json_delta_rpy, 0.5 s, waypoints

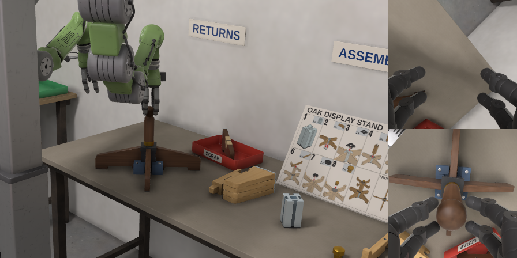R 491 36 230, 0 0 -100, 65 76 0, 34, tips 18 -25 147, 18 25 147, -18 25 147, -18 -25 147. L 502 352 261, 31 11 -95, 68 67 30, 69, tips 19 43 147, 18 -42 147, -18 -43 147, -18 43 147. Base. Camera -797 -1185 758, 74 59 -32, 63 -77 5

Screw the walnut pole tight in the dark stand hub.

{"right": {"position": {"x": -0.3, "y": 0.0, "z": -0.3}, "rotation": {"roll": 0.3, "pitch": -0.3, "yaw": 63.7}, "thumb": {"thumb_x": 0.3, "thumb_y": -0.8, "thumb_z": 0.0}, "index": {"index_x": 0.0, "index_y": -0.3, "index_z": 0.2}, "middle": {"middle_x": 0.0, "middle_y": 0.4, "middle_z": -0.2}, "ring": {"ring_x": 0.0, "ring_y": 0.3, "ring_z": -0.1}}, "left": {"position": {"x": 0.1, "y": -0.1, "z": -0.1}, "grip": 0.56, "thumb": {"thumb_x": 0.0, "thumb_y": 0.2, "thumb_z": 0.0}, "index": {"index_x": 0.0, "index_y": -1.1, "index_z": 0.0}, "middle": {"middle_x": 0.0, "middle_y": -1.0, "middle_z": 0.0}, "ring": {"ring_x": 0.0, "ring_y": 0.5, "ring_z": 0.0}}, "base": {"forward": 0.4, "left": -0.1, "turn_left": 0.0}}
